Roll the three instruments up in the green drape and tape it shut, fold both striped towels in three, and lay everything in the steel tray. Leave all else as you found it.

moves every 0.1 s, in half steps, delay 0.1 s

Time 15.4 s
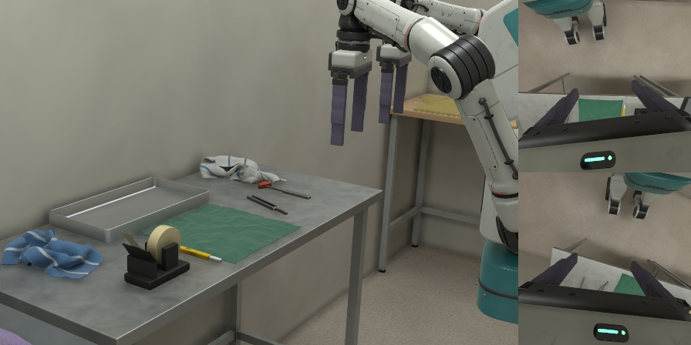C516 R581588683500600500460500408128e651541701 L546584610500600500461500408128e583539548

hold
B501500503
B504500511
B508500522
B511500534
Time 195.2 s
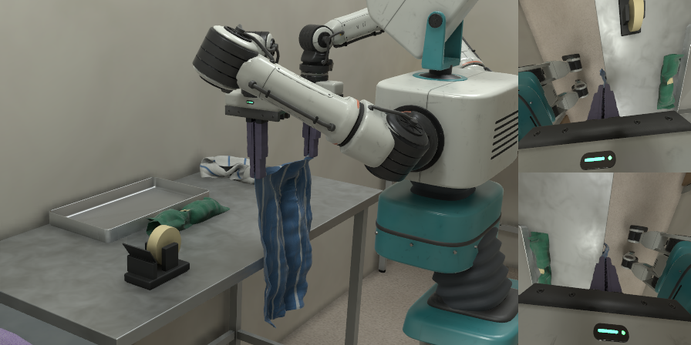C516 R532609663501600495583496444002e596525699 L501609617505600501417504556002e487538543

R462526526 L461526524
R462524526 L462524526
R461522528501500502500 L460522527
R460520530 L460520527
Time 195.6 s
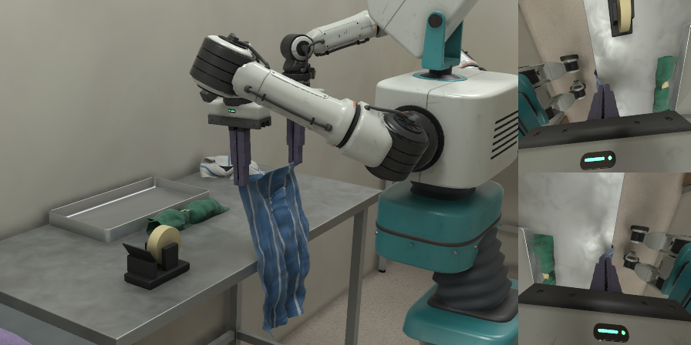C516 R523615668503600494583494444002e589530699 L492615623506600500417505556002e485542548

R460520527 L460520527e499510527
R460520527 L458520528e500510529
R458518528 L458518528e500514529
R458516528 L458518528
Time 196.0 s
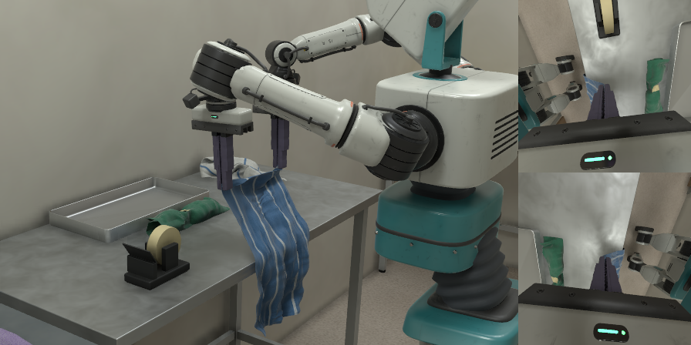C516 R514620675503600494583494445002e583535698 L483620629506600500417505556002e485545554

R458516528501500502500 L458518528
R457516529503500505500 L456516527502500503500
R455516530506500508500 L456514527506500508500
R455514530508500512500 L455514530508500512500
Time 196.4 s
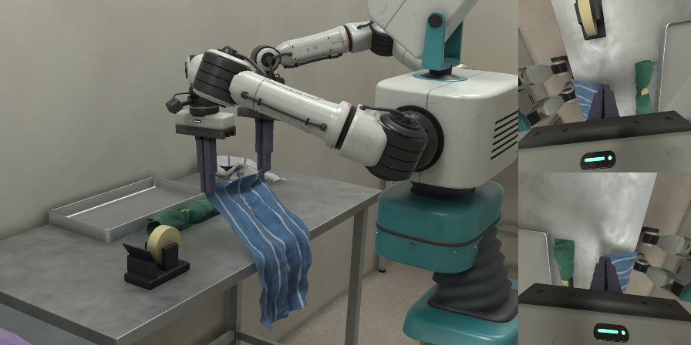C516 R506623680502600494583495445002e576541696 L475623634506600500417505556002e485549562

R454514528509500513500 L454514531509500513500
R454512531509500513500 L454514531509500513500
R454512531509500513500 L454512531510500515500
R452512532510500515500 L454510531510500515500
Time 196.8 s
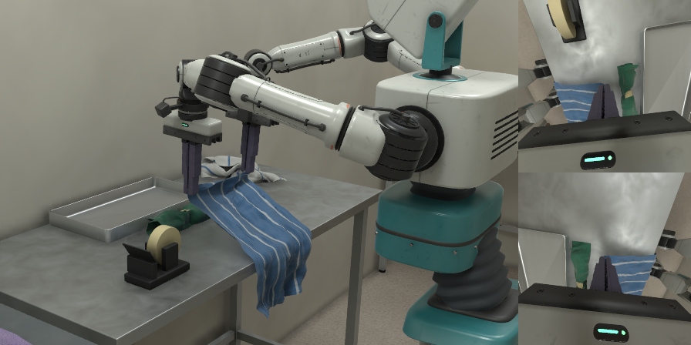C516 R495627688493600501583506445002e573544694 L464627642497600506417494556002e485552566

R454510531510500515500 L454510531509500513500
R458510528509500513500 L457508529509500513500
R462508526508500512500 L462508526508500512500
R470504520506500508500 L470506520507500510500
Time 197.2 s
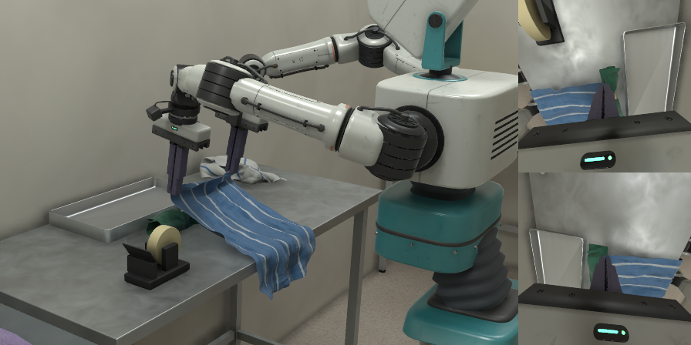C516 R485629694483598508582518446002e570547693 L454629649487598513418482555002e486554569

R478502514504500507500 L478504514504500507500
R488500508 L488500508
R497500502
hold
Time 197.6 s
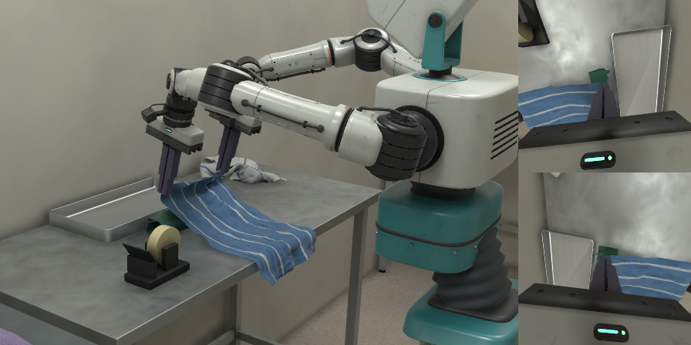C516 R480630698478597511581524446002e568549692 L449630652482597516419476554002e486556571

hold
hold
hold
hold
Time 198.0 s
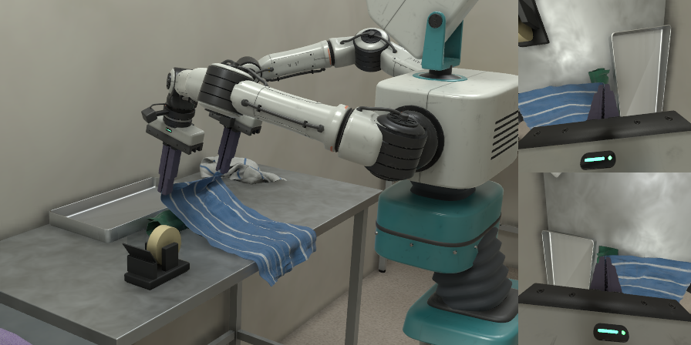C516 R479630698478597511581524446002e568549692 L449630652482597516419476554002e486556571

hold
hold
hold
hold
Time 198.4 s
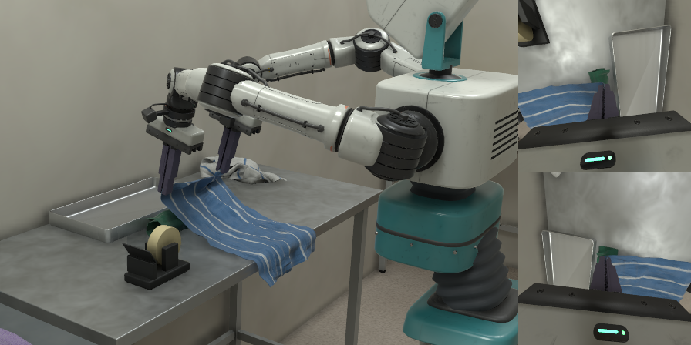C516 R479630698478597511581524446002e568549692 L449630652482597516419476554002e486556571

hold
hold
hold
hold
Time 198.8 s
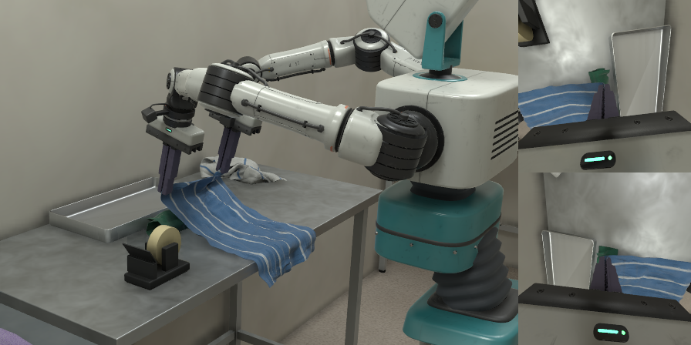C516 R479630698478597511581524446002e568549692 L449630652482597516419476554002e486556571

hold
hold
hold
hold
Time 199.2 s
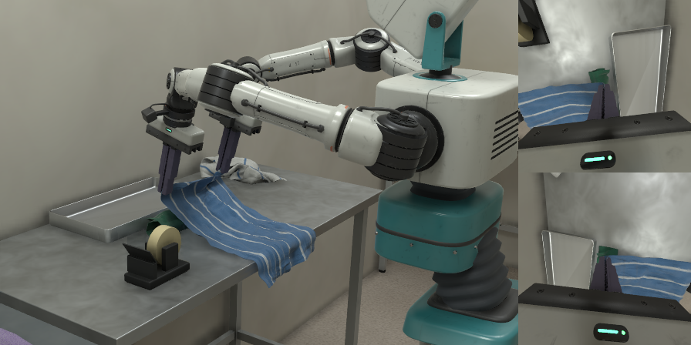C516 R479630698478597511581524446002e568549692 L449630652482597516419476554002e486556571

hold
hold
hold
R498492501501500502500 L497492502502500503500
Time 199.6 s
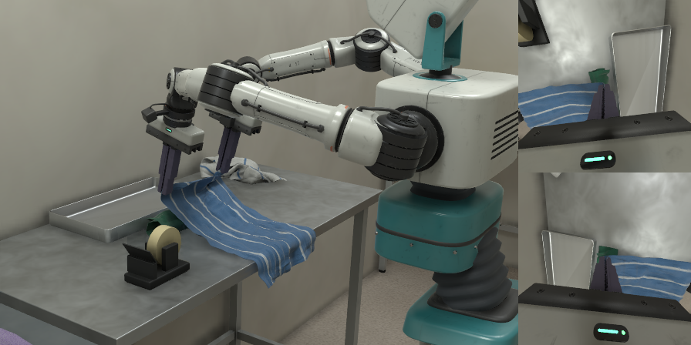C516 R479630698478597511581524446002e568549692 L449630652482597516419476554002e486556571

R495482503502500503500 L495482503
R493478504502500503500 L493478504502500503500
R493480504502500503500 L493480504502500503500
R493480504502500503500 L493480504502500503500
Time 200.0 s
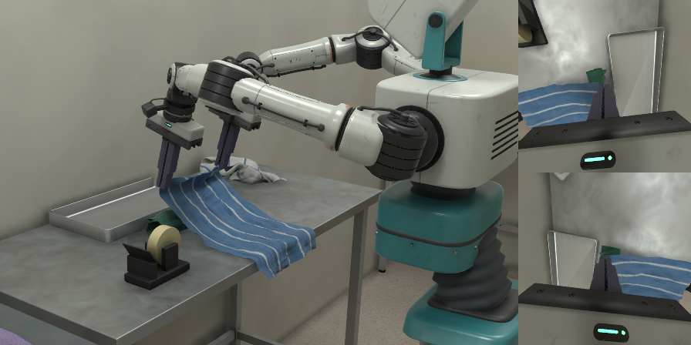C516 R479627698476596512580526447002e568548692 L448627653480596517420474554002e486554571

R493480504503500505500 L493480504503500505500
R493480504 L495480503
R495484503502500503500 L495482503502500503500
R497488502 L495488503
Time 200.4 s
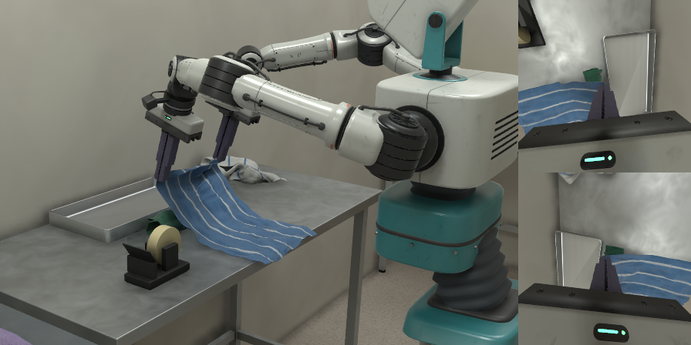C516 R477622699473595514580530447002e569546692 L446622654477595519421470553002e487552570

R497492502 L497492502501500502500
hold
hold
hold
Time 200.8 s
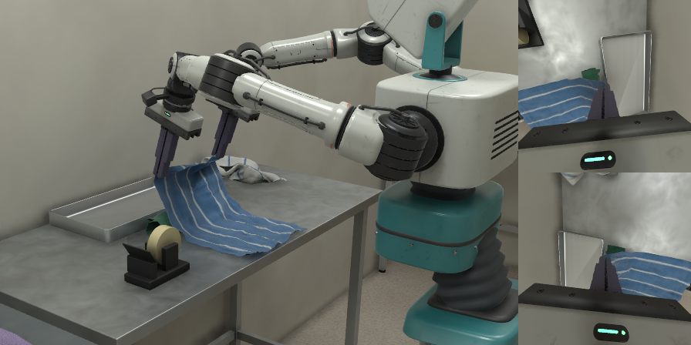C516 R476620700473595514579530447002e569545691 L446620654476595520421469553002e487551570

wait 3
L502502499
hold
R500498500 L500500500
hold
hold
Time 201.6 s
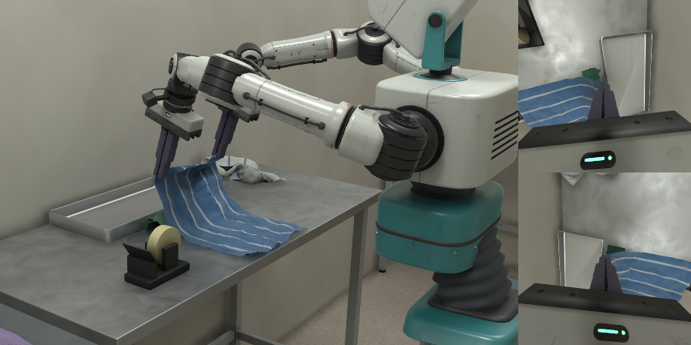C516 R477620700473595514579530447002e569545691 L446621654476595520421469553002e487551570

hold
hold
R507504496499500498500e503490498 L507502496499500498500
R515506490498500497500e506490501 L515506490497500495500
R523508484496500493500 L522510483494500492500
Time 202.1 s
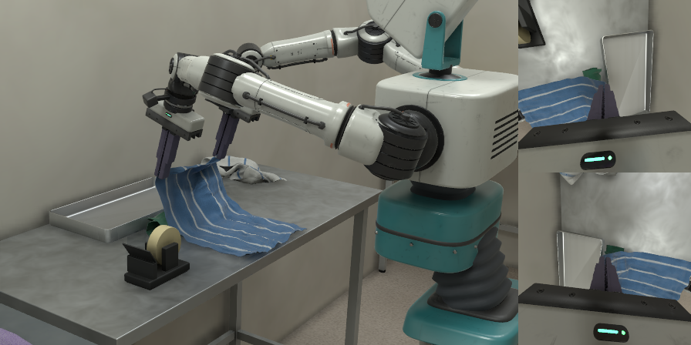C516 R477621699473595514580530447002e569544691 L447621654477595520421470553002e487551569

R528514481493500490500 L528514481493500490500
R530518480492500488500 L531518482493500490500
R532520479492500488500 L530520480493500490500
R531522482493500490500 L530522480492500488500
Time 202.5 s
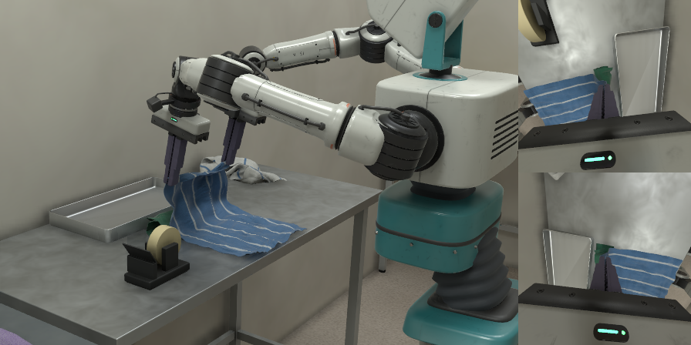C516 R484624695481598509582521446002e570544692 L453624649484598515419479554002e486552568

R528524484493500490500 L528522481492500488500
R525526483493500490500 L525524483493500490500
R524526482493500490500 L523526484494500492500
R525526483494500492500 L525528483494500492500
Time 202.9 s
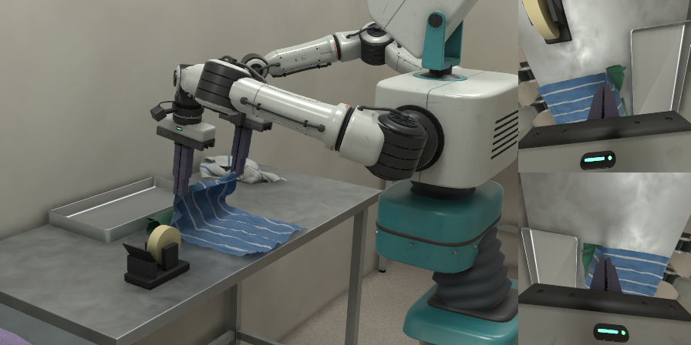C516 R490629691488599504583512445002e571545694 L459629645492599510418488555002e485553567

R523528484496500493500 L523528484496500493500
R520530487497500495500 L522528486496500493500
R520530487497500495500 L519530485497500495500
R519530489497500495500 L518532488497500495500
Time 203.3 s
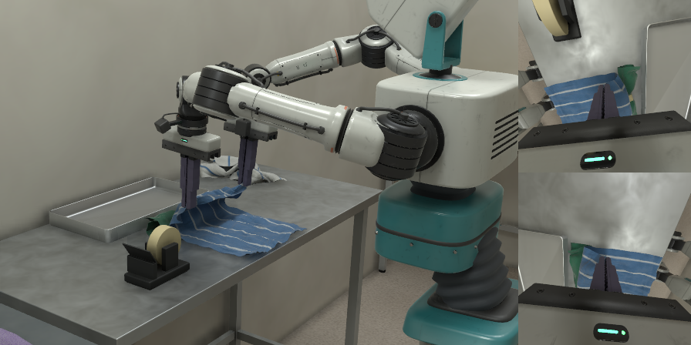C516 R495636687493600501583507445002e571547695 L464636642497600506417494556002e484556566

R519532489497500495500 L517532489497500495500e499506498
R515532490497500495500 L517532489497500495500
R512532489498500497500 L515532490498500497500
R512532489498500497500 L512532492498500497500
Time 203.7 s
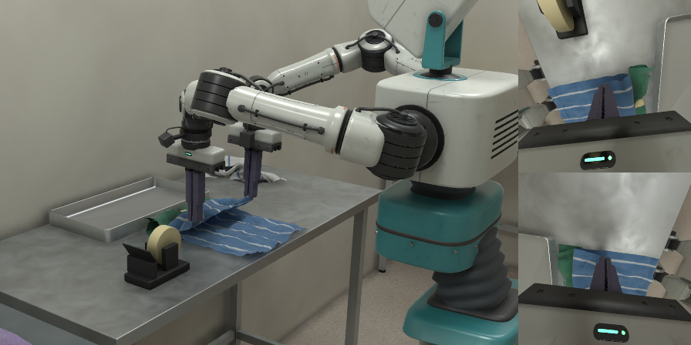C516 R498643685496600498583502445002e571550696 L468643639500600504417498556002e484558565

R512528492 L510528493
R507520496499500498500 L507520496499500498500
R505514497 L505514497
R502508499
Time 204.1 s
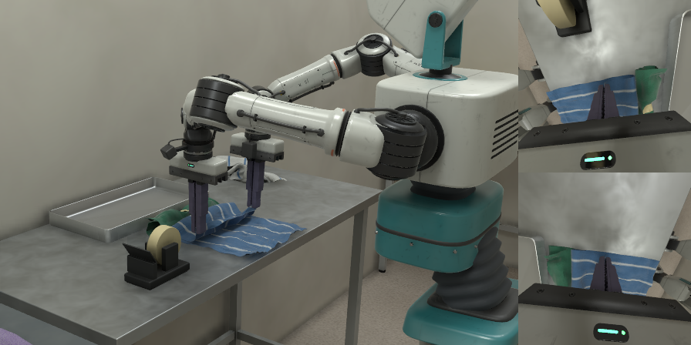C516 R500648684498600497583500445002e571553697 L470648638502600503417500556002e483561565

hold
L500500500
hold
R502502499 L500502500
R502508499 L502508499
R503516501 L502516499
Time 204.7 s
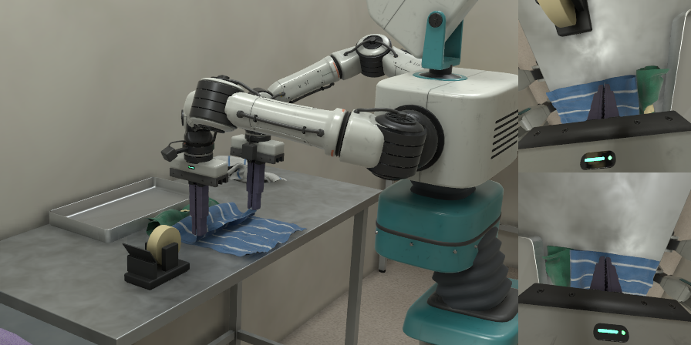C516 R501649683498600497583500445002e571553697 L470649638502600503417500556002e483561565

R502520499 L502520499
R503520498 L503520498
R502512499
L500504500
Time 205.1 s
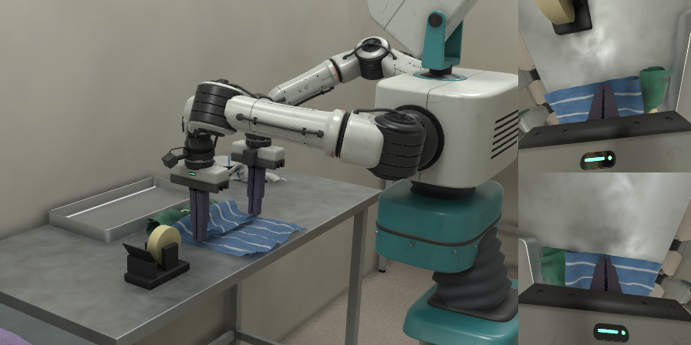C516 R501653683498600497583500445002e570555697 L471653637502600503417500556002e483563565

hold
L500500500
R500500500499500498540 L500500500500500500540
R505500497500500500540 L505500497500500500540
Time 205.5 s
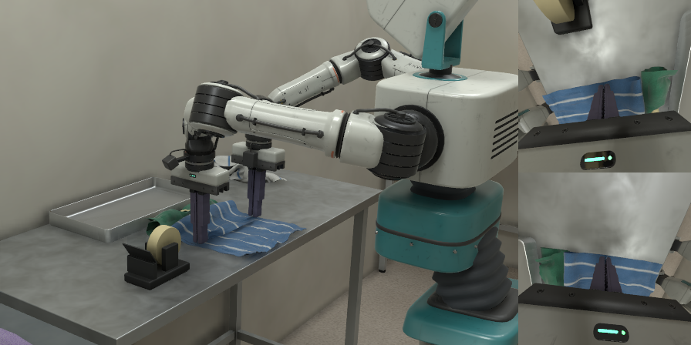C516 R501654683498600497583500445002e570555697 L471654637502600503417500556002e483563565

R512500492500500500540 L510500493500500500540
R515498490500500500534 L515498490500500500540
R515500490 L515500490500500500540
R515500490 L514500488500500500527
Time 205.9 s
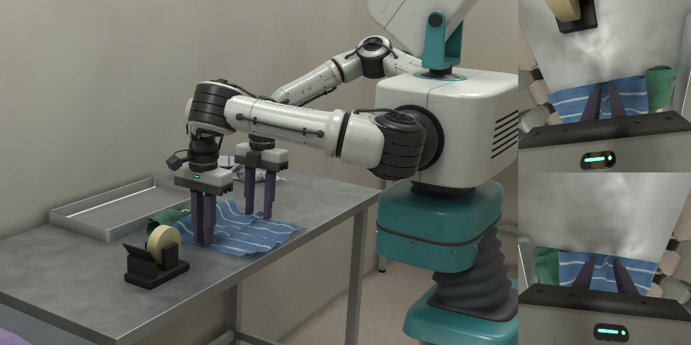C516 R504654681498600497583500445042e571554697 L473654636502600503417500556029e482562564

R515500490 L517500489
R512500492 L512500492
L505500497
hold
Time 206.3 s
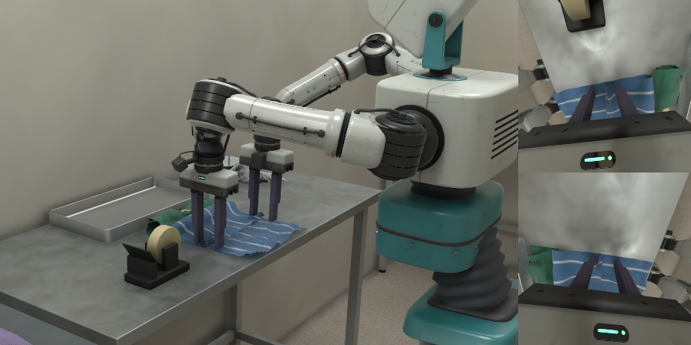C516 R507654680498600497583500445046e573552698 L476654634502600503417500556046e482561561

hold
hold
R502490499 L500490500
R503480498 L503482498
R515474490 L517474489
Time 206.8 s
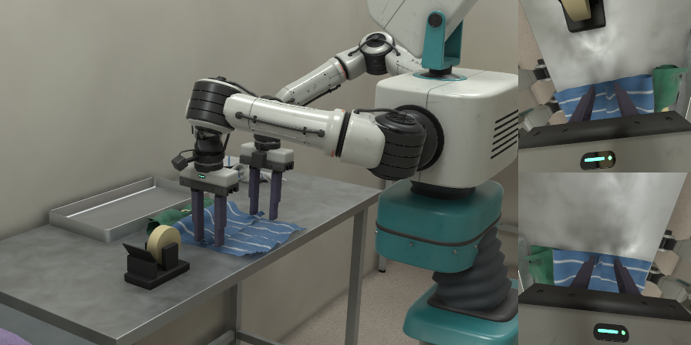C516 R507652679498600497583500445046e573552698 L476652634502600503417500556046e482561561

R530472480 L530470480
R548478470e525462505 L546478472
R558488461 L558488464
R558496461 L561496462499500498500
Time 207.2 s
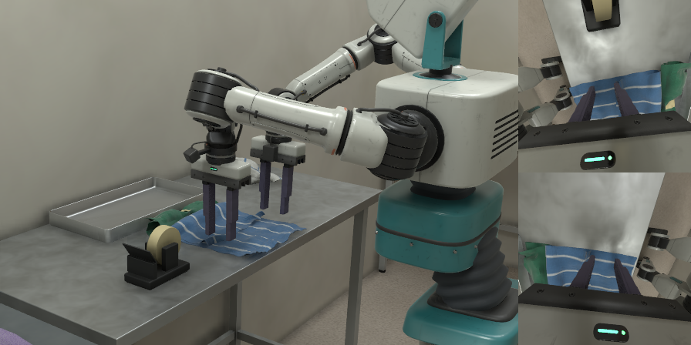C516 R515647674498600498583500445046e577545699 L484647629501600503417499556046e482556556

R553500464 L556500465
R545508470 L546508472
R537512475 L538512477
R527514482 L527514482
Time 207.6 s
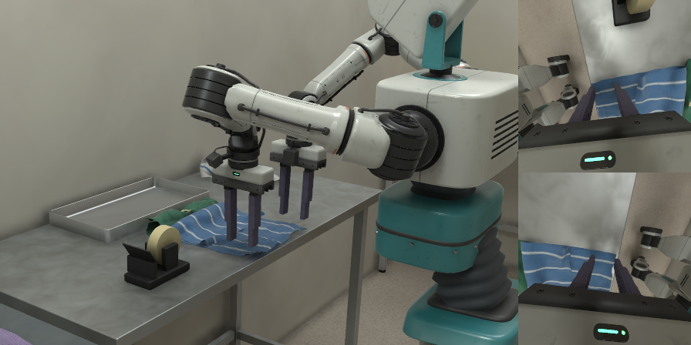C516 R526648667498600498583501445046e582540700 L496648622502600503417500556046e481554551

R517512489 L517512489e501496497
R507506493 L508508494
hold
R500500500
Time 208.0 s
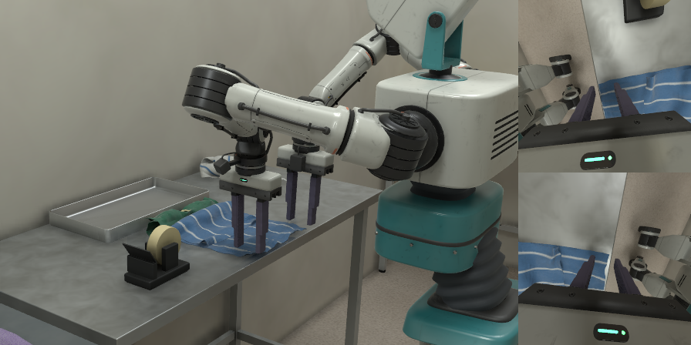C516 R529650664498600497583500445046e582540700 L499650620502600503417500556046e481554550

hold
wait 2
R502510499 L502510499
R501520497 L503520498
R501522497 L503522498
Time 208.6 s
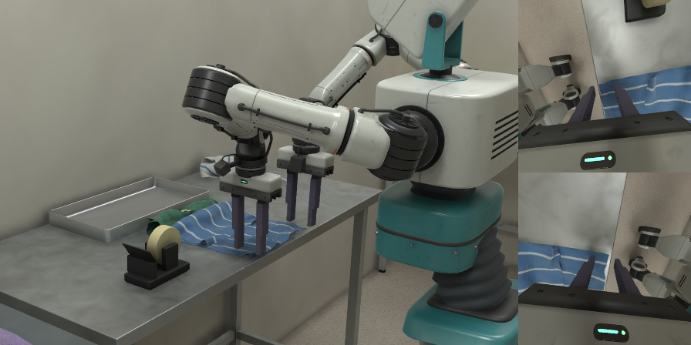C516 R529651664498600497583500445046e582540700 L499651619502600503417500556046e481554550

R500518500 L502518499
R500516500 L502516499
R500512500 L500512500
R500508500 L500506500
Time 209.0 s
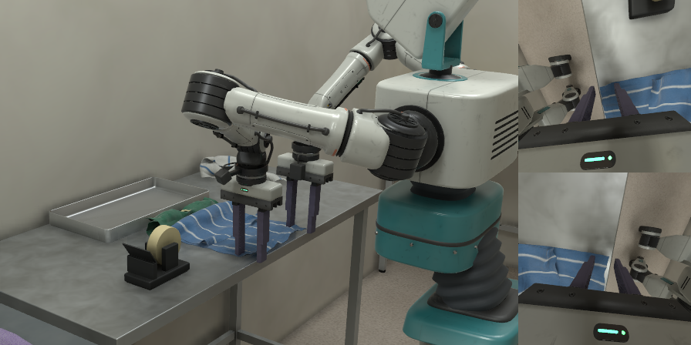C516 R529655664498600497583500445046e580542700 L499655619502600503417500556046e481556551

hold
hold
R499502503500500500497 L498504501500500500497
R498502504 L497504502
R497502502 L497504502499500498500
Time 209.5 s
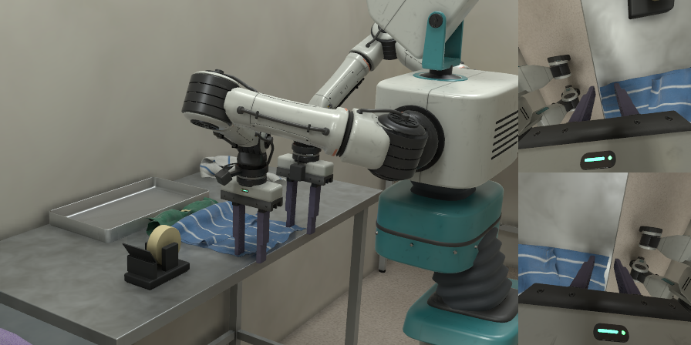C516 R529655664498600498583501445046e580543700 L499655619501600503417499556045e481556551

R497502502 L496504501
R497502502499500498497 L496504501
R495502503 L496504501499500498497
R495502503500500500497 L497504502
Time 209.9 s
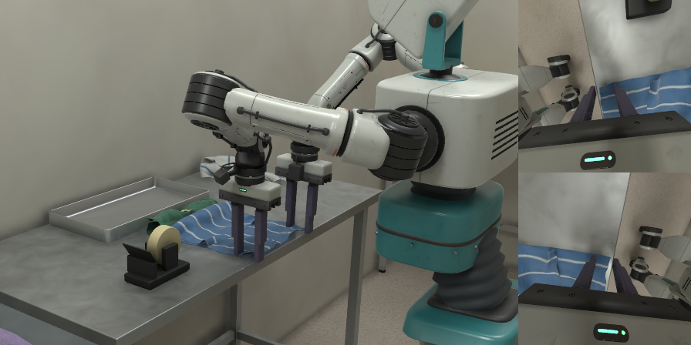C516 R528655665498600497583500445040e580543700 L498655620502600503417500556039e481557551

R497504502 L497504502500500500497
R497502502500500500497 L497504502
R497502502 L496504501499500498497
R497502502499500498497 L494504502
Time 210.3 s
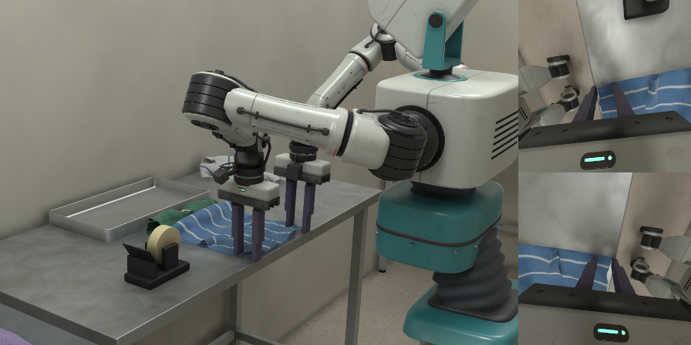C516 R527655665498600498583501445034e579543700 L498655620501600503417499556033e481557552

R495502503 L497504502500500500497
R495502503500500500497 L497504502
R495504503 L497504502499500498497
R495502503500500500497 L497504502
